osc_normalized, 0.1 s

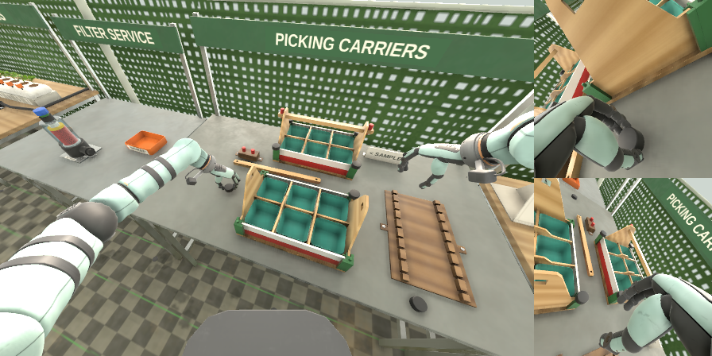R 437 -360 242, 0 0 -100, 94 35 0, 45, tips 12 10 105, 18 68 106, 3 68 106. L 573 144 29, 0 1 -100, -17 99 1, 28, tips 13 -18 104, 18 -59 105, 4 -58 106. Base. Head 0 42. Camera 136 -1 578, 66 0 -75, 0 -100 0

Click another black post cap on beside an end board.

[0.000, 0.000, 0.000, 0.000, 0.000, 0.000, -0.11, 0.000, 0.000, 0.000, 0.000, 0.000, 0.000, 0.000, 0.000, 0.000, -0.005, 0.000, 0.093, 0.000, 0.000, 0.000, 0.66, 0.000, 0.000, 0.000, 0.000, 0.000, 0.000, 0.000, 0.000, 0.000, 0.000, 0.000, 0.000, 0.000, 0.000]
